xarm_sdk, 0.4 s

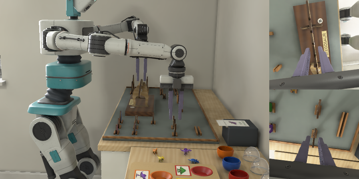R 603 -359 92, 0 -1 -100, 100 7 0, 24. L 413 67 167, 1 -8 -100, -100 -7 0, 24. Base. Camera 612 -1636 466, -13 97 -20, 99 14 1
right.set_servo_cartesian([602.8, -358.8, 92.1, 180.0, 0.3, 94.1])
right.set_gripper_position(162)
left.set_servo_cartesian([412.6, 67.3, 167.1, -179.7, -4.9, -85.8])
left.set_gripper_position(162)
base.move(0.0, 0.0, 0.0)

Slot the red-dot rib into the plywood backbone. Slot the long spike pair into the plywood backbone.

right.set_servo_cartesian([602.6, -358.8, 92.2, 180.0, 0.3, 94.1])
left.set_servo_cartesian([405.6, 92.7, 188.7, -179.8, -4.8, -85.8])
base.move(0.0, 0.1, 0.0)
